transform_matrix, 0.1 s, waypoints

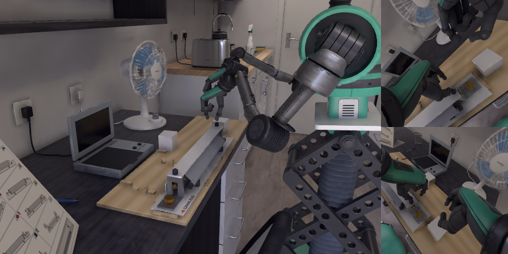R 466 -169 171, -15 31 -94, 91 42 -1, 9, tips 17 30 107, 18 65 108, 6 43 74, -10 40 66, -22 39 59. L 447 -56 126, -1 1 -100, -99 16 1, 13, tips 15 -27 124, 15 -67 126, 7 -43 74, -10 -40 66, -21 -39 59. Base. Camera 98 1131 511, 33 -89 -33, -94 -35 0
right matrix: -0.394 0.906 -0.154 0.466 0.851 0.423 0.311 -0.169 0.347 -0.008 -0.938 0.171; gripper: 0.009; thumb: 0.017 0.030 0.107; index: 0.018 0.065 0.108; middle: 0.006 0.043 0.074; ring: -0.010 0.040 0.066; little: -0.022 0.039 0.059
left matrix: -0.164 -0.986 -0.011 0.447 -0.986 0.164 0.007 -0.056 -0.005 0.012 -1.000 0.126; gripper: 0.013; thumb: 0.015 -0.027 0.124; index: 0.015 -0.067 0.126; middle: 0.007 -0.043 0.074; ring: -0.010 -0.040 0.066; little: -0.021 -0.039 0.059
base: 0.000 0.000 0.000

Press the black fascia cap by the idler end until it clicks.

right matrix: -0.390 0.908 -0.152 0.466 0.854 0.418 0.310 -0.169 0.346 -0.009 -0.938 0.171; gripper: 0.008; index: 0.017 0.064 0.108; little: -0.021 0.039 0.058
left matrix: -0.164 -0.986 -0.013 0.448 -0.986 0.164 0.004 -0.054 -0.002 0.014 -1.000 0.114; gripper: 0.012; middle: 0.007 -0.043 0.073; ring: -0.010 -0.041 0.065; little: -0.021 -0.040 0.059
